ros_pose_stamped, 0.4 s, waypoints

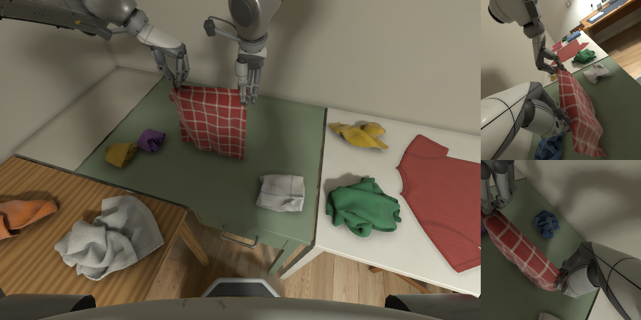R 614 -9 1027, -41 5 -91, 91 -11 -41, 0, tips 19 50 133, 27 56 136, 8 52 135, -11 51 131. L 679 187 1040, -1 0 -100, -1 100 0, 0, tips 18 -45 135, 26 -54 136, 5 -51 136, -11 -51 132. Base. Head 0 53. Camera 132 1 1394, 59 0 -81, 0 -100 0
right_pose: {position: {x: 0.6138, y: -0.0092, z: 1.0270}, orientation: {x: -0.731, y: -0.649, z: 0.139, w: 0.158}}
right_gripper: {position: 0.0000}
right_thumb: {thumb_x: 0.0185, thumb_y: 0.0499, thumb_z: 0.1331}
right_index: {index_x: 0.0269, index_y: 0.0564, index_z: 0.1364}
right_middle: {middle_x: 0.0080, middle_y: 0.0521, middle_z: 0.1354}
right_ring: {ring_x: -0.0113, ring_y: 0.0514, ring_z: 0.1313}
left_pose: {position: {x: 0.6793, y: 0.1871, z: 1.0396}, orientation: {x: 0.006, y: -1.000, z: 0.001, w: 0.004}}
left_gripper: {position: 0.0000}
left_thumb: {thumb_x: 0.0175, thumb_y: -0.0449, thumb_z: 0.1348}
left_index: {index_x: 0.0264, index_y: -0.0541, index_z: 0.1357}
left_middle: {middle_x: 0.0050, middle_y: -0.0513, middle_z: 0.1356}
left_ring: {ring_x: -0.0113, ring_y: -0.0513, ring_z: 0.1316}
base: {forward: 0.0000, left: 0.0000, turn_left: 0.000}
head: {pan: 0.000, tilt: 0.930}

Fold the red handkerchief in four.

right_pose: {position: {x: 0.5845, y: -0.0006, z: 1.0006}, orientation: {x: -0.732, y: -0.650, z: 0.130, w: 0.159}}
right_gripper: {position: 0.0003}
right_thumb: {thumb_x: 0.0227, thumb_y: 0.0843, thumb_z: 0.1128}
right_index: {index_x: 0.0183, index_y: 0.0308, index_z: 0.1238}
right_middle: {middle_x: 0.0052, middle_y: 0.0407, middle_z: 0.1290}
right_ring: {ring_x: -0.0112, ring_y: 0.0517, ring_z: 0.1318}
left_pose: {position: {x: 0.6513, y: 0.1963, z: 1.0156}, orientation: {x: 0.013, y: -1.000, z: -0.001, w: 0.002}}
left_thumb: {thumb_x: 0.0226, thumb_y: -0.0851, thumb_z: 0.1121}
left_index: {index_x: 0.0183, index_y: -0.0301, index_z: 0.1234}
left_middle: {middle_x: 0.0053, middle_y: -0.0388, middle_z: 0.1283}
left_ring: {ring_x: -0.0113, ring_y: -0.0512, ring_z: 0.1316}
base: {forward: 0.0003, left: 0.0002, turn_left: 0.000}
head: {pan: 0.016, tilt: 0.941}
